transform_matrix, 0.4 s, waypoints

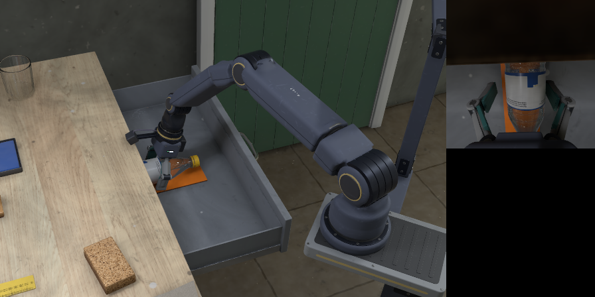R 644 -175 753, 21 22 -95, 71 -71 0, 88. Camera 42 860 1931, 28 -69 -67, -92 -40 3
matrix: 0.673 0.709 0.212 0.644 0.674 -0.706 0.219 -0.175 0.305 -0.004 -0.952 0.753; gripper: 0.088

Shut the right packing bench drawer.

matrix: 0.673 0.709 0.212 0.643 0.674 -0.706 0.219 -0.177 0.305 -0.004 -0.952 0.760
